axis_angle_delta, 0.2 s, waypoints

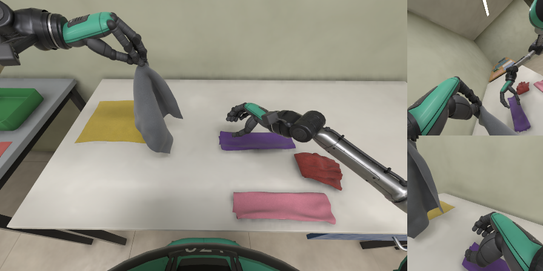R 470 -96 938, 8 56 -82, 96 19 23, 44, tips 15 17 124, 21 76 125, 4 76 125, -13 77 122, -28 78 109. L 477 148 1159, 14 -63 -76, -16 74 -65, 0, tips 11 -42 124, 21 -46 124, 8 -53 127, -12 -47 122, -27 -49 109. Base. Head 0 49. Camera 104 0 1359, 61 0 -79, 0 -100 0

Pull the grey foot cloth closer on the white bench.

right position: 1.0 1.8 0.9; rotation: 0.77 0.53 0.35 8.5; gripper: 4.4; thumb: 0.0 0.0 0.0; index: 0.0 0.0 0.0; middle: 0.0 0.0 0.0; ring: 0.0 0.0 0.0; little: 0.0 0.0 0.0
left position: -0.5 0.1 0.0; rotation: 0.00 0.02 -1.00 4.4; thumb: 0.9 -3.8 -2.1; index: -0.3 1.8 -1.0; middle: -0.3 1.4 -0.8; ring: 0.0 0.0 0.0; little: 0.0 0.0 0.0
base: 0.0 0.0 0.0
